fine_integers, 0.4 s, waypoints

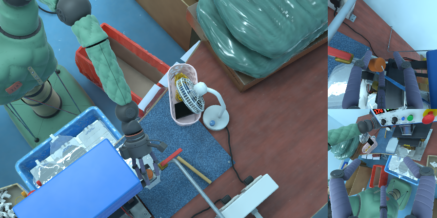R 433 -130 1247, 48 63 -61, 74 -67 -10, 102. L 828 149 1012, 77 -27 -57, 46 -39 80, 58. Camera 1016 63 2283, -26 21 -94, 62 78 0
43298,-12981,124729,-22973,-9463,-10546,10196,82808,14893,101167,20085,11216,7929,5785

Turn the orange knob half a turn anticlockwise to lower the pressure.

43342,-12929,124717,-22974,-9470,-10554,10197,82429,14602,101099,21598,5617,5262,5783
